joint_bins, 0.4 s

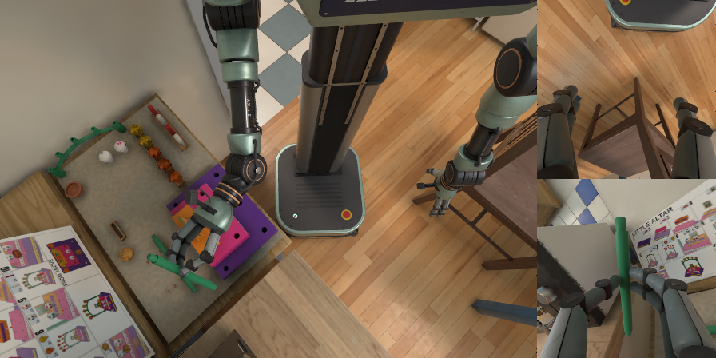R joints -34 1 94 -131 -45 -101, 375 -364 1025, 85 -52 5, -43 -76 -49, 11, tips 0 -17 145, 12 12 146, -12 12 147. L joints -7 6 28 -2 -24 2, 143 334 624, -3 12 -99, -100 1 4, 126, tips 0 75 145, 12 -74 147, -12 -74 147. Torso joints 930. Base. Camera 386 -156 1592, -30 -6 -95, 1 100 -7

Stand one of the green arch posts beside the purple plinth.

125 131 113 73 142 107 0 128 128 128 128 128 128 128 128 128 128 128 128 128 128 128 255 128 128 128 128 128 128 128 128 128 128 128 128 128
